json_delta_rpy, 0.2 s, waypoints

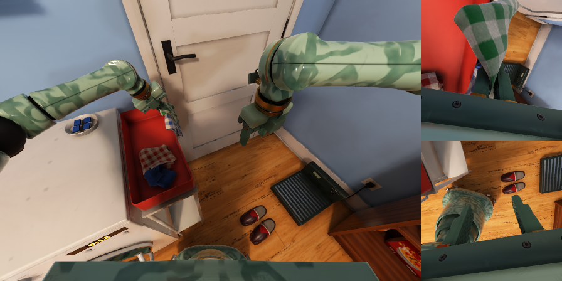R 431 -122 986, 10 3 -99, 48 -88 2, 59. L 641 192 906, 30 -33 -89, 43 -79 44, 7. Base. Head 0 52. Camera 171 0 1297, 62 0 -78, 0 -100 0

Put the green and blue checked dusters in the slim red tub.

{"right": {"position": {"x": 0.0, "y": 0.3, "z": -0.2}, "rotation": {"roll": 0.2, "pitch": -0.5, "yaw": -0.1}}, "left": {"position": {"x": -5.9, "y": 20.4, "z": -14.7}, "rotation": {"roll": 0.5, "pitch": 0.8, "yaw": -0.1}, "grip": 0.05}, "base": {"forward": 0.1, "left": -0.6, "turn_left": 0.0}, "head": {"pan": 0.2, "tilt": 0.0}}
